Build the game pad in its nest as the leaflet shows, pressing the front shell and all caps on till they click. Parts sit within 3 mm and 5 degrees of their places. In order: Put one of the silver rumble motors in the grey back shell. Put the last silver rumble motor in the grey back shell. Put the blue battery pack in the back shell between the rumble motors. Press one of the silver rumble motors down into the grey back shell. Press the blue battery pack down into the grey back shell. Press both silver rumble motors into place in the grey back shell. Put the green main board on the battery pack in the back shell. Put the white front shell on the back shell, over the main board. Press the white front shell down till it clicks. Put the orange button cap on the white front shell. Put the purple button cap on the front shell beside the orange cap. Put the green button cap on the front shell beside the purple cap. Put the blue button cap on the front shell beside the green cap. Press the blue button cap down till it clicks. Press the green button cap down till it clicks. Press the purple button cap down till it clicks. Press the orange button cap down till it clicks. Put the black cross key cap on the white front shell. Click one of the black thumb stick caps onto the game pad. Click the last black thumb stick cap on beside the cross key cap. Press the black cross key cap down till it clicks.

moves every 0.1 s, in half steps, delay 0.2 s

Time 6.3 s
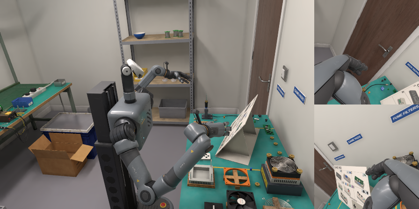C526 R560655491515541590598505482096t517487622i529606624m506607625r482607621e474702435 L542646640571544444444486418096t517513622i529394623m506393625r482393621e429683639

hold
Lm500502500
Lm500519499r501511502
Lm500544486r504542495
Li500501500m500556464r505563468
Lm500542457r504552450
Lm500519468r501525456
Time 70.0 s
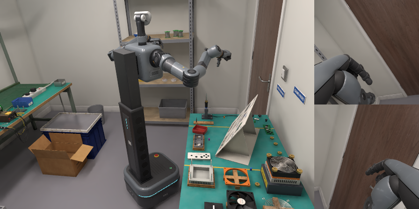C526 R620626662520585548585460534071t517487622i529605623m506544575r487540567e533616559 L510620816543590500412542479007t516471624i525437625m506456575r487460567e400619774

L498500501 B500500446
B500500454
R499500503 L498500501 B500500462
L496500502 B500500471
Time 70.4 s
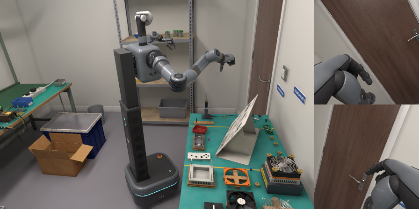C526 R617626634528585544590460519071t517487622i529605623m506544575r487540567e515616548 L536620804542590493409542495007t516471624i525437625m506456575r487460567e420619781

B500500479
R499498503 L498500501500498500500 B500500489
R500498504 L496500502
hold
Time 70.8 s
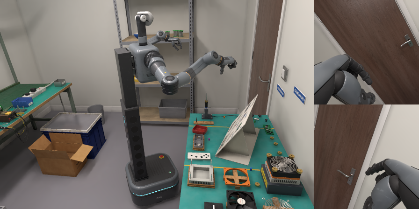C526 R614626621532585542591460511071t517487622i529605623m506544575r487540567e507616544 L548620797542590489409542502007t516471624i525437625m506456575r487460567e427619784

R500500500
hold
hold
hold
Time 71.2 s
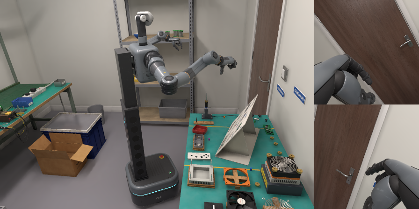C526 R614626621532585542591460512071t517487622i529605623m506544575r487540567e507616544 L547620798542590490409542502007t516471624i525437625m506456575r487460567e427619783

R500506500e500508500 L500506500e500506500
R500522500e500522500 L500522500e500522500
R500538500e500536500 L500538500e500538500
R500550500e498546501 L500550500e499546498
R500550500e498546501 L500550500e499544498
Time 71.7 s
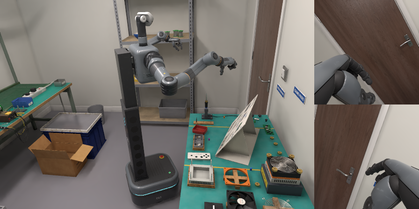C526 R614629621532585542591460512071t517487622i529605623m506544575r487540567e507620544 L547623798542590490409542502007t516471624i525437625m506456575r487460567e427623783

R500546500e500544500 L500546500e499542498
R500540500e500542500 L500540500e500542500
R500538500e500540500 L500538500e500540500
R500536500e500536500 L500536500e500538500
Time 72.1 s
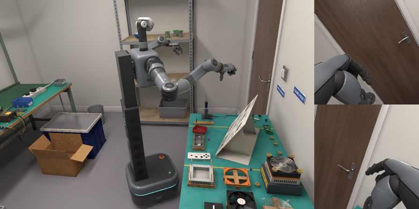C526 R614639621532585542591460512071t517487622i529605623m506544575r487540567e507630545 L547634798542590490409542502007t516471624i525437625m506456575r487460567e427633783

R500526500e502530499 L500526500e501532502
Re502518499 L500510500e502518504
hold
hold
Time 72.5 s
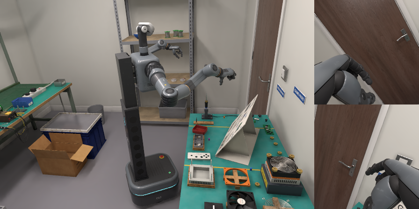C526 R614646621532585542591460512071t517487622i529605623m506544575r487540567e507637544 L547640798542590490409542502007t516471624i525437625m506456575r487460567e427639783

hold
hold
R511520499496502502500t500504501i499491501
R522540499490506503500t500509502i499486502
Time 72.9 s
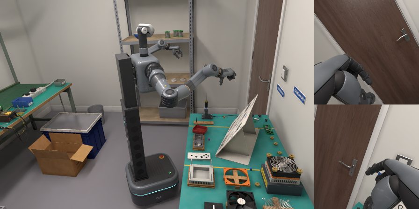C526 R614646621532585541591460512071t517487622i529605624m506544575r487540567e507636544 L547640798542590490409542502007t516471624i525437625m506456575r487460567e427639783

R539558501487510505500t500511501i499484497
R556568501483512507500t500512500i499487492
R571572500483512507500t500511495i499488486
R580572499483512507500t500513488i500496493
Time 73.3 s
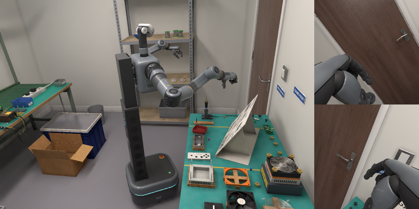C526 R624659621530591530594466509047t517501623i527584619m506544575r487540567e515637547 L547640798542590490409542502007t516471624i525437625m506456575r487460567e427639783

R586566503486512508500t500511486i500496493
R591560504488512507500t500508496i500497499m500500499r500500499
R593558503488512507500t500512501i499485493m500500497r500500498
R591562503486512508500t500501497i500500498m500500499r500501500
